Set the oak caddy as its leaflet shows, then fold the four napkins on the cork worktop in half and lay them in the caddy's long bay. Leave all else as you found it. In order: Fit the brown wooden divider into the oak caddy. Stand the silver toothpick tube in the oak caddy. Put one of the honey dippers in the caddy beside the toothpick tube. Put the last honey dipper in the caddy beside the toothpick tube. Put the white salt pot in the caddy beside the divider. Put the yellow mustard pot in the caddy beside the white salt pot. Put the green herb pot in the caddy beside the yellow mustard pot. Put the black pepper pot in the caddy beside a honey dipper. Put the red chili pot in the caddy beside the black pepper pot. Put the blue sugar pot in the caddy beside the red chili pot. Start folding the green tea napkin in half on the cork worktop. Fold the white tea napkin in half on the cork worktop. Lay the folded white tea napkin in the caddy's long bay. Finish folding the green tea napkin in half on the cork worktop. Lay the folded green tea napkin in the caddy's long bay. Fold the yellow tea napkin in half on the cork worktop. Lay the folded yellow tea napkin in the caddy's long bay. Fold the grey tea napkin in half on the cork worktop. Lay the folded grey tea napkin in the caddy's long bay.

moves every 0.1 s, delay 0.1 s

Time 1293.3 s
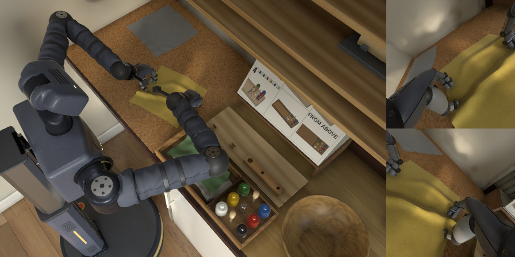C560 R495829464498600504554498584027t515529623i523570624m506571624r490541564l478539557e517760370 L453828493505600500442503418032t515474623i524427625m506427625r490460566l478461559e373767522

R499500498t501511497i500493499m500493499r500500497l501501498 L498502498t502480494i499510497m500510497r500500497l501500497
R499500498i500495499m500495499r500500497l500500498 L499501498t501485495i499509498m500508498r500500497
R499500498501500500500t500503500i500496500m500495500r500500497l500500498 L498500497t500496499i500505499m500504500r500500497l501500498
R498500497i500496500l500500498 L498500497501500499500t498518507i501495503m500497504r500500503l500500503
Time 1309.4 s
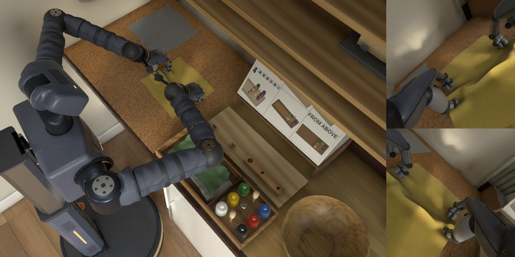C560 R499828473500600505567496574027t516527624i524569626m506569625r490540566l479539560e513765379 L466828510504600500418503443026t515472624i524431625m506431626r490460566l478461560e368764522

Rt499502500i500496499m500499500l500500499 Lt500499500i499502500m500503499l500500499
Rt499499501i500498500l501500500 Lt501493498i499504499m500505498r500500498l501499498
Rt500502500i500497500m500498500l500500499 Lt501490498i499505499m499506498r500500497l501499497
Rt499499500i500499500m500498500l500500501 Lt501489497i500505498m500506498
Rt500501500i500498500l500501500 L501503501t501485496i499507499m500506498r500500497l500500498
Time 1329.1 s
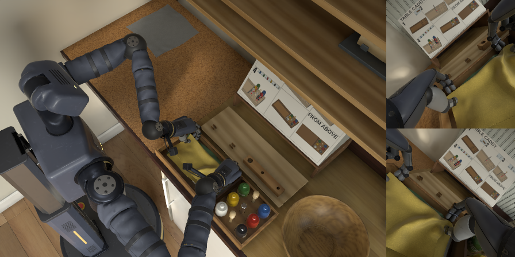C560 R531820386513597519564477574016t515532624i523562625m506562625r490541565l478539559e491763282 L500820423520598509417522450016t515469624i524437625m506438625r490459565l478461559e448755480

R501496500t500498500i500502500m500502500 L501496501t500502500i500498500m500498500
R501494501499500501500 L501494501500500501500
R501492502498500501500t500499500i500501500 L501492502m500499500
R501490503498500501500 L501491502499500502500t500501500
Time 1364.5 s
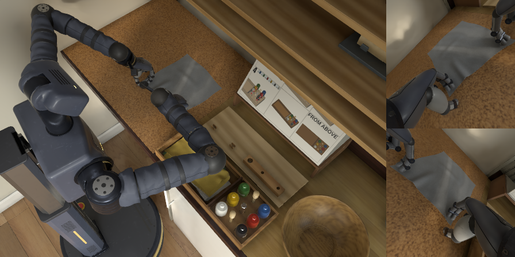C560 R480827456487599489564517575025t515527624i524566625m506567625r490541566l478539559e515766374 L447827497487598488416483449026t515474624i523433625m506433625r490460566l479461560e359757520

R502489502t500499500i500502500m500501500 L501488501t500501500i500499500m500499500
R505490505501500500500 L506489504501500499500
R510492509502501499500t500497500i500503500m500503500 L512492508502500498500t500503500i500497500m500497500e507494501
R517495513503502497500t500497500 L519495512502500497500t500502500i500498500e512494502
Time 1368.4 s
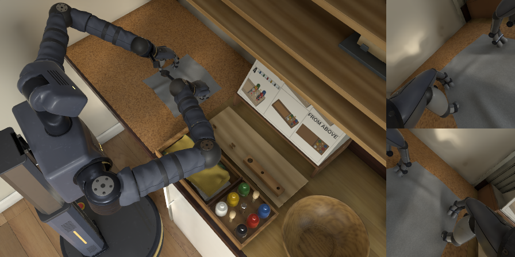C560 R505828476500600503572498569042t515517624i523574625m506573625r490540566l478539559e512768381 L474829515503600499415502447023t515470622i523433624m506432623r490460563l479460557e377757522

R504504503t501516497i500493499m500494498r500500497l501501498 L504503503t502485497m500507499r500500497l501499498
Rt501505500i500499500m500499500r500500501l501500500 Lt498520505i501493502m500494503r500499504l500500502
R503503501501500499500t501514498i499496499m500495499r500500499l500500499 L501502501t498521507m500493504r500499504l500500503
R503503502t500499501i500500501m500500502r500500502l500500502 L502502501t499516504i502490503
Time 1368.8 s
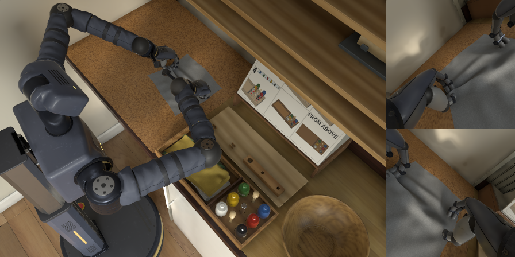C560 R505828477500600504572497569034t515521624i523570625m506570624r490540565l479539559e512768381 L475829516505600500415504447019t516466622i523432625m506433624r490460565l479460558e377758522

Rt501508499i500497500m500498500r500500499l500501500 L502504501500500500500t499510502i501497501m501498501r500500502l500500502
R503503502t500499500i501500501m500500501r500500501l500500501 L501504501t499510502i500502500m501499501l500501501
R503504502t501510498i500497499m500496499 Lt500510502i500503500
Rt502521495i499492498m500492497r500501498l500500498 L500505501t500511502
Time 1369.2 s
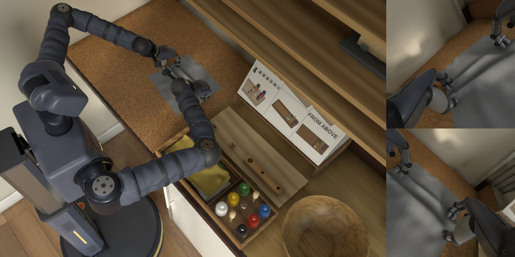C560 R506828477500600504572497569033t515519624i524568625m506567625r490540566l478539559e512768381 L476828516505600500415504447023t515470623i524431626m507432625r490460566l479461559e377758522

Rt503532491i498488496m500488495r500500497l501500497 L500505501t499511502
Ri499490497 Lt499512502
Rt500509498i500495499m500495499r500500497l501501498
Rt499498502i500499501m500499502r500500497l501501498 Lt499511502
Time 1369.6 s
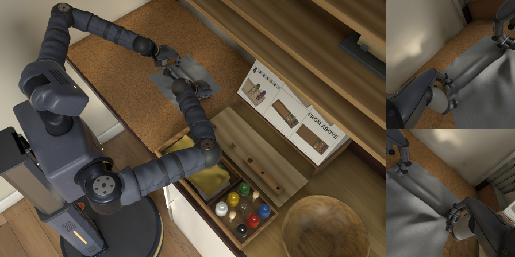C560 R506829477501600504572497569000t517544619i523559623m506558621r490540562l479540556e512769381 L476828517505600500415504447025t515472624i524432626m507432626r490460566l479461559e377758522

Rt499495503i500500501m500500502l500500498 Lt499512502m499499500
Rt499494503i500500501r500500497l500500498 Lm499500500
Rt499494502m500500501l500500498
Rt499495502m500501501r500501498l500501498 Lt499513502
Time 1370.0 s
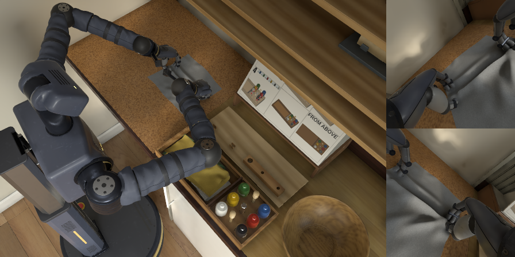C560 R506829477501600504572496569004t516539622i523558624m506558623r490540559l479540553e512768381 L477828517505600500415504447026t515472624i524432626m506432626r490460566l479461559e377758522

Rt499495502i501501501m500501501r499502500l500501500
Rt499495502m500501501r499501501l500500501 Lt499507502i500504500m501503500
Rt499494502i501502501m500502501r500500502 L498506500t500497500i499505499m500504499r500500499
Rt499493502i500503501m500503501r500498503l501499504 L499505500500500501500t501486496i499509497m500508497r500500497l500500498
Rt499492502i500504501m500505501r500497504l500499503 L500505501t502478492i498512496m499511495l501500497
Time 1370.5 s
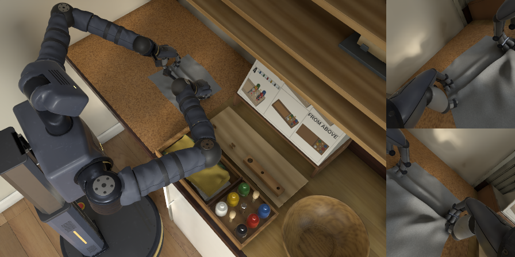C560 R506829477501600504572496569006t516538622i524559625m506558624r490541559l478541554e512768381 L476828516505600500415504447022t515471625i524435626m506434625r490460566l479461559e377758522

Rt499495502i500501501m500502501r500498504l500500503 Lt502483494i499508498m500508497r500500497
Rt499495502r500500502l500500502 L502502502t501489496i499505499m500505499r500500497l501499498
Rt500497502i500498500m500499501r500501503l501499503 L501501501t501490497i499506499m500504499l500500498
Rt500503499i500496498m500497499 Lt501489496m500505498r500500497l500500498
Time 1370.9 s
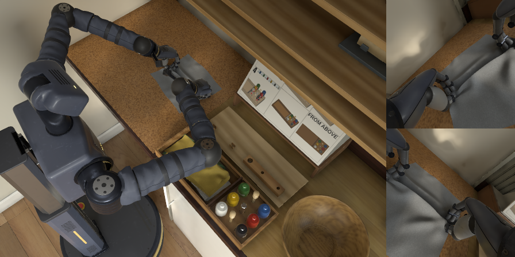C560 R506828477501600504572496569010t515536623i524561626m506561625r490539564l478540558e512768381 L477829517504600500415504448000t516457620i522443623m506443622r491460562l479460556e378758522

Rt501511496i499492497m500493497r500501499l500500499 L501502502t501489496i499507498m500506498r500500497l500500498
R500502500t502519492i498489496m499489495r500500497l501500497 L501502502t501488496i499508498m500507498l500499498
Rt502519492i498491497m499491496r500500497 L501502502t501488495r499499497l500499498
Rr500500497l501501497 L501502502t501486494i499509497m499508497l500499498
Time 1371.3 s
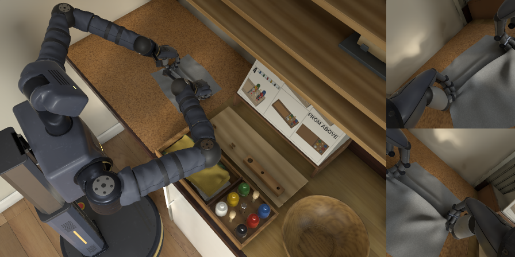C560 R506829477501600504572497569000t516542622i523555624m506555623r490540564l479539558e512768381 L477829517505600500415504448000t517457621i522444624m506443623r491460559l479460553e378758522

Rr500500497l500500497
Ri499491497r500500497 L501502502i499509497m499508497r500499499l500499499
Rr500500497l500500498 L501502503500500500500t501485494
Rt502516494i499490497m500495498l500501498 Li498510497r500498499
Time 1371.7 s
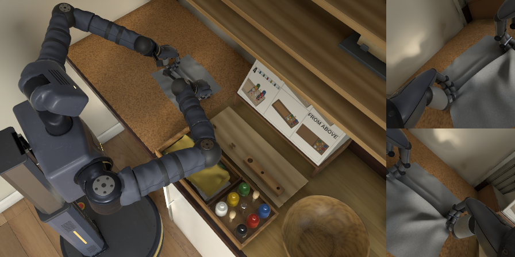C560 R506829477501600504572497569000t515543622i523556624m506554622r490539560l479539554e512768381 L478829517505600500415504448000t517457621i523444624m505445623r490459557l478459552e379758522

Rr500501498 L500501502t500484494m500507497
Rt502516493m500494497l500501498 Lt500484493
Rt502517493i498489496m500493497r500501499 Li499511496m500507497
Rr500501499l500501499 Lt500483493
Rl500501499
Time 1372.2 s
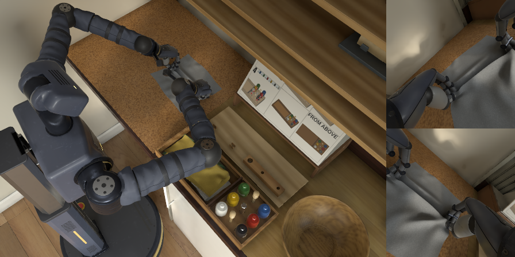C560 R506829477501600504572497569000t516543622i524556625m507554623r490541557l478541551e512768381 L478829517505600500415504448000t518457622i524444625m505447623r490457556l478458551e379758522

Rt502518492m499492496r499501499 Lm500507497
Rr499501499 Lt500483492i497512495
Rr499502499
Ri497488495 Lt500482492
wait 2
R500500501 L500501501
R500499500t502518492 L501499501
R500497500 L501497501
R501495500 L500495501
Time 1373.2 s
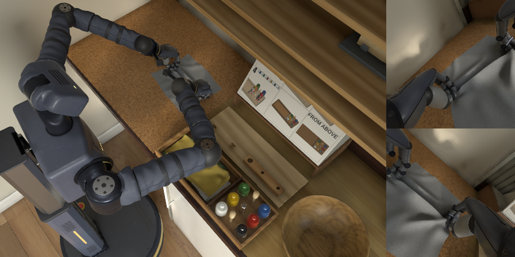C560 R506829477501600504572497569000t516543622i524556625m506554623r490543556l478542551e512768381 L478828517505600500415504448000t518457622i524444625m505449623r490457556l478458551e379758522

R501493500 L500493500i497513495
R500491500 L500491499
R499490500 L499490499
R499487499 L499486499500500501500
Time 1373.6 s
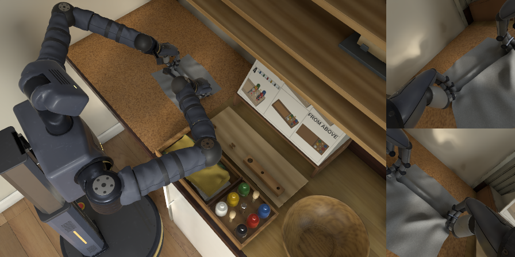C560 R506826477501600504572497569000t516543622i524556625m506554623r490543556l478542551e512767381 L478826518505600500415504448000t518456622i523443625m505450622r490457556l478458551e378757522

R499483499 L498482498e499488499
R499478499500499500500 L498479497e497488499
R499476498 L497477497499501501500
R499475498499499501500 L497475497
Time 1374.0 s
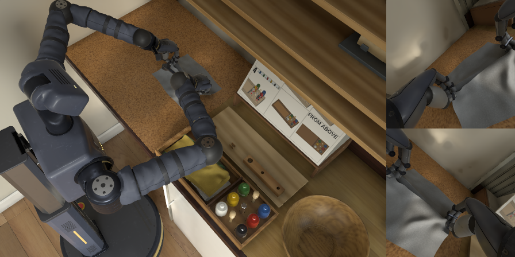C560 R506817477501600504572497570000t516543622i524556625m506554623r490543556l478542551e513761380 L477817517504600499415503448000t518456622i523443625m505450622r490457556l478458551e376752522

R499474499499498501500 L497474497
R498473499499498501500 L497473497500500501500
R498473498499498501500 L497472496
R498471498 L497472496
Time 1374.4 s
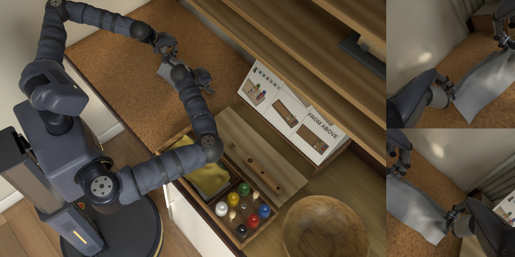C560 R505808477500600503570498571000t516543622i524556625m506554623r490543556l478542551e513757380 L476807516503600499414502448000t518456622i523443625m505450622r490457556l478458551e375750521

R498471498500498500500 L497471496499500501500
R498473498500497500500 L497473496e498488498
R498477498499498501500 L497477497e498489498
R499483499499499501500 L498483498
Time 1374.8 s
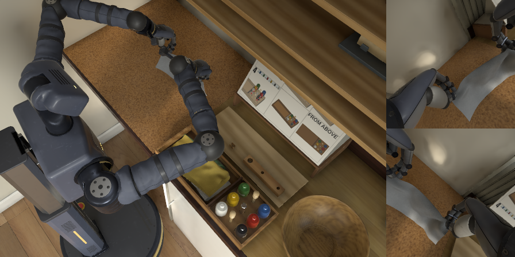C560 R504794476499600502568499574000t516543622i524556625m506554623r490543556l478542551e513749378 L474794514502600498414501448000t518456622i523443625m505450622r490457556l478458551e373744520

R499489500500499500500 L499489499500500501500
R500495500 L499495499
L500498499
hold
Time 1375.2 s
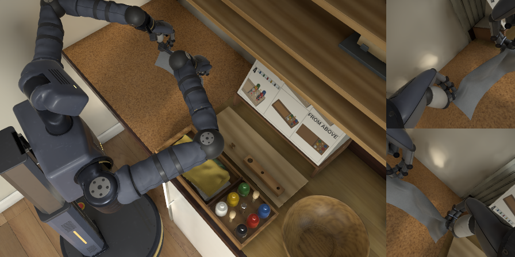C560 R504790475499600502567499574000t516543622i524556625m506554623r490543556l478542551e512748378 L474790513501600498414500448000t518456622i523443625m505450622r490457556l478458551e373743520

hold
hold
hold
hold
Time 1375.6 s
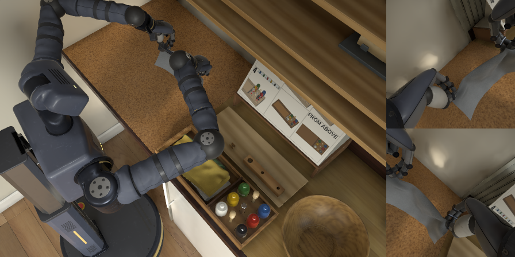C560 R504790475499600502567499574000t516543622i524556625m506554623r490543556l478542551e512748378 L474790513501600498414500448000t518456622i523443625m505450622r490457556l478458551e373743520

L500500500
hold
hold
hold
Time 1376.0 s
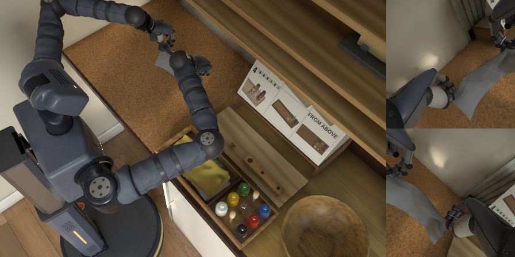C560 R504790475499600502567499574000t516543622i524556625m506554623r490543556l478542551e512748378 L474790513501600498414500448000t518456622i523443625m505450622r490457556l478458551e373743520

hold
hold
hold
hold
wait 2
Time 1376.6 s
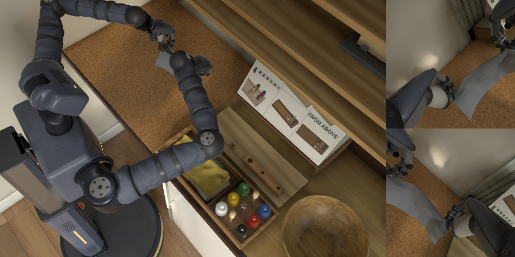C560 R504790475499600502567499574000t516543622i524556625m506554623r490543556l478542551e512748378 L474790513501600498414500448000t518456622i523443625m505450622r490457556l478458551e373743520

hold
R500498496 L499498496
R499496491 L499496491
R499492484 L499493483
R499489477500499500500 L498489476
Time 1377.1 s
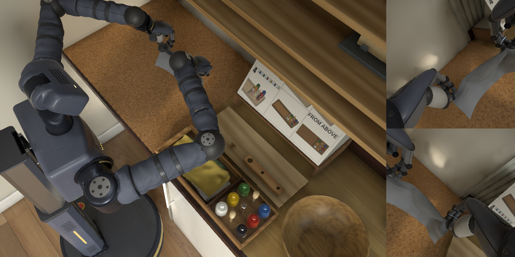C560 R504789473499600502567499574000t516543622i524556625m506554623r490543556l478542551e514747375 L473789511501600498415500448000t518456622i523443625m505450622r490457556l478458551e373742520

R499486471 L498486470
R499485467 L498486466
R500487465499499500500 L499487464e512485496
R501489463 L501489463e516484495
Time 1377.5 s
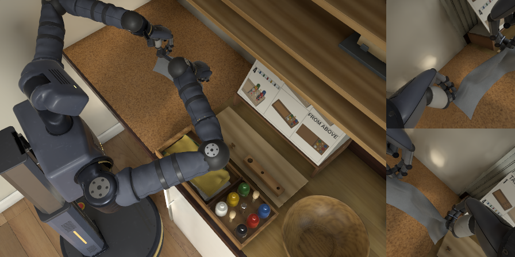C560 R504784462499600503566499575000t516543622i524556625m506554623r490543556l478542551e516745367 L473784500501600498414500448000t518456622i523443625m505450622r490457556l478458551e376740519

R504492462 L504492461e521485494
R507495461 L507495460e526486493
R509497459 L509497459e529485491
R510498458500500501500 L510498458e531485490
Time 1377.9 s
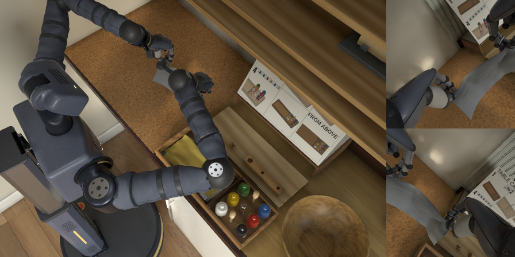C560 R505781446499600502566499575000t516543622i524556625m506554623r490543556l478542551e518744351 L474781483501600498414500448000t518456622i523443625m505450622r490457556l478458551e385733517

R510499458 L509499458e533485487
R510499459 L509499458e534485484
R509499459 L510499459e534486482
R509499459 L510499459e534487480
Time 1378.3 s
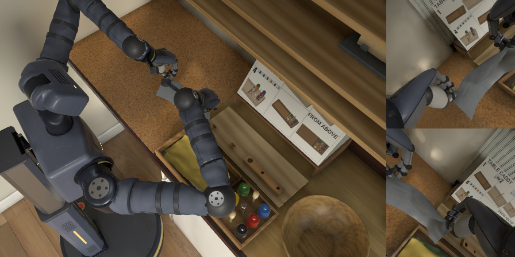C560 R510780426498600502566499575000t516543622i524556625m506554623r490543556l478542551e517747327 L479780463501600498414500448000t518456622i523443625m505450622r490457556l478458551e403725509

R509499459 L510498459e533488478
R509499459 L509499459e532489476
R508499460 L507499460e530489475
R506499462 L505499461500500499500e527490475
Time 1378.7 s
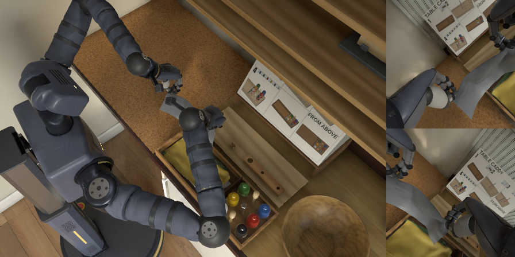C560 R514780408498600502566499575000t516543622i524556625m506554623r490543556l478542551e511750308 L483780445501600498414500448000t518456622i523443625m505450622r490457556l478458551e417720499

R504500464500500499500 L503500464m500505498e524492475
R502501466 L502502466500500499500e522493475
R500502467501500499500 L501502466
R500502467 L500502466500501499500
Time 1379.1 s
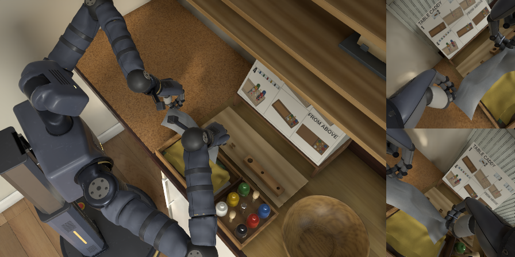C560 R516780393499600503566498575000t516543622i524556625m506554623r490543556l478542551e501754293 L485780430502600498415501448000t518457622i523443625m505451623r490457556l478458551e427717487

R500502467501500499500 L499502468501501498500
R499503469 L499503470501500498500
R498504473501500499500 L498504473
R496505478 L497505477501500498500
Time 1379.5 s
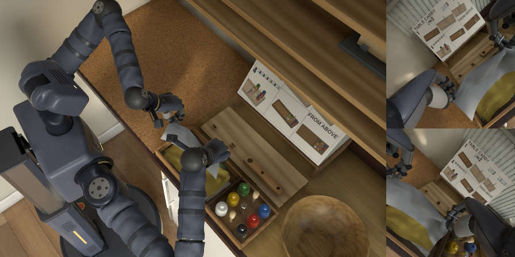C560 R516781380501600504566496575000t516543622i524556625m506554623r490543556l478542551e492757283 L485781418504600500414503449000t518457622i523443625m505451623r490457556l478458551e433715479

R496506483501500499500 L496506483
R495507488501500499500 L495507488501500498500
R496505493501500499500 L496505493
R498503496 L497503496e504504497
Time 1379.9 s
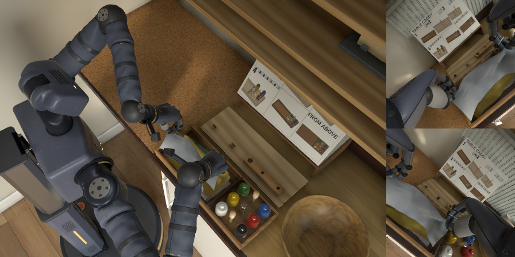C560 R514784373502600506566494575000t516543622i524556625m506554623r490543556l478542551e482760275 L483784410507600501414506449000t518457622i523443625m505451623r490457556l478458551e437715471

Le503505499
R500501500
R500500500
hold
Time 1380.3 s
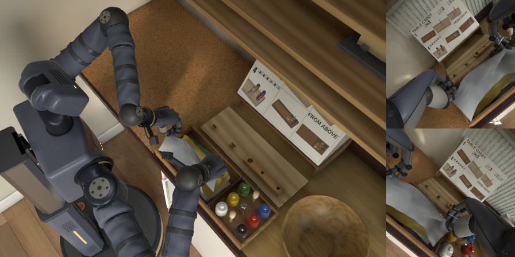C560 R514784372503600507565493575000t516543622i524556625m506554623r490543556l478542551e480760274 L483784409507600501415507448000t518457622i523443625m505451623r490457556l478458551e438716471

hold
L500500500
hold
hold
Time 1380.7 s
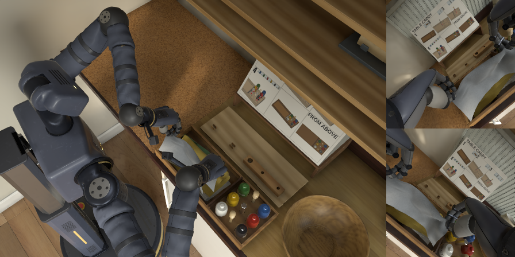C560 R514784371503600507565493575000t516543622i524556625m506554623r490543556l478542551e480760274 L483784409507600501415507448000t518457622i523443625m505451623r490457556l478458551e438716471

hold
hold
hold
hold
